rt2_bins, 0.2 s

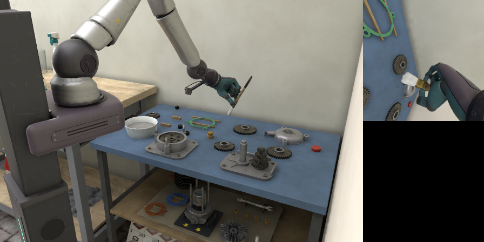R 684 -45 157, 33 -62 -71, 88 47 0, 11, tips 17 28 107, 18 64 108, 6 45 63, -10 43 56, -22 42 51. Base. Camera -256 -797 572, 60 70 -38, 76 -65 -1

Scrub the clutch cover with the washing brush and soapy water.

0 153 99 128 125 126 123 255 128 128 128 128 128 128 128 128 128 128 128 128 128 128 128 128 128 128
